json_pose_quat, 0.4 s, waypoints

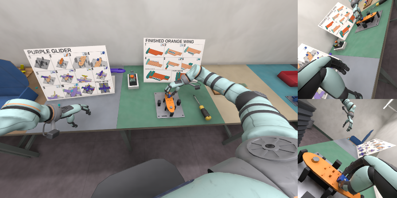R 489 -312 862, -11 28 -95, 26 93 25, 11, tips 13 28 104, 18 51 105, 3 51 105. L 431 168 932, 0 1 -100, -70 71 1, 58, tips 12 -4 104, 18 -75 106, 3 -75 106. Base. Head -19 46. Camera 125 -27 1378, 57 -23 -79, -33 -94 4
{"right": {"position": [0.489, -0.312, 0.862], "rotation": [0.075, -0.124, -0.980, -0.135], "gripper": 0.011, "thumb": [0.013, 0.028, 0.104], "index": [0.018, 0.051, 0.105], "middle": [0.003, 0.051, 0.105]}, "left": {"position": [0.431, 0.168, 0.932], "rotation": [0.000, -0.380, 0.925, 0.003], "gripper": 0.058, "thumb": [0.012, -0.004, 0.104], "index": [0.018, -0.075, 0.106], "middle": [0.003, -0.075, 0.106]}, "base": [0.000, 0.000, 0.000], "head": [-0.335, 0.805]}

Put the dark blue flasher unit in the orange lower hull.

{"right": {"position": [0.488, -0.309, 0.860], "rotation": [0.023, -0.124, -0.991, -0.041], "gripper": 0.000, "thumb": [0.014, 0.047, 0.096], "index": [0.017, 0.038, 0.101], "middle": [0.004, 0.045, 0.103]}, "left": {"position": [0.430, 0.169, 0.932], "thumb": [0.013, -0.003, 0.104]}, "base": [0.000, 0.000, -0.001]}
